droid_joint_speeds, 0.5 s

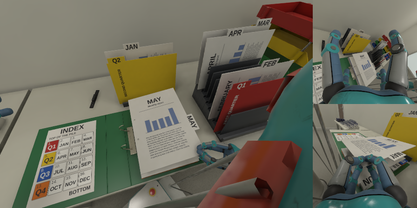R joints -41 -1 9 73 124 -70 -19, 136 -233 819, 84 54 -9, 38 -70 -60, 2, tips 0 -7 122, 7 0 123, 0 8 122, -7 0 122. L joints 23 43 -41 102 -63 30 -72, 450 90 1075, 31 -93 -18, 6 -17 98, 126, tips 0 73 123, 73 0 123, 0 -73 123, -73 0 123. Torso joints 626. Base. Head -40 52. Camera 133 -48 1214, 47 -40 -79, -64 -77 0

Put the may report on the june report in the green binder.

[0.02, 0.00, 0.00, -0.04, -0.02, 0.02, -0.02, 1.00, 0.002, -0.001, 0.003, 0.000, 0.000, -0.002, 0.000, 0.000, 0.002, 0.000, 0.000, 0.000, 0.00, 0.00, 0.00, 0.00, 0.00, 0.00, 0.00, 0.00, 0.000, 0.000, 0.000, 0.000, 0.000, 0.000, 0.000, 0.000, 0.000, 0.000, 0.000, 0.000, 0.000, 0.000, 0.000, 0.000, 0.00, 0.00]
